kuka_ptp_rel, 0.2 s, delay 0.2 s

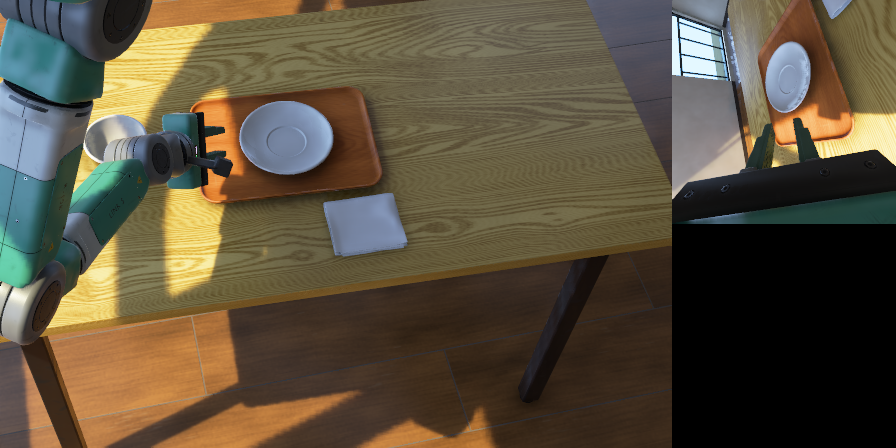R joints -52 -39 -9 110 -33 -22 -83, 144 256 110, 53 58 -62, -5 -71 -70, 27. Torso joints 372. Base. Camera 75 -807 1438, 14 55 -82, 98 -18 5

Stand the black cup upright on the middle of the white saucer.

PTP_REL {A1 -3.72, A2 -1.13, A3 -0.75, A4 1.93, A5 -1.65, A6 -2.76, A7 -4.30}
GRIP(32.9)
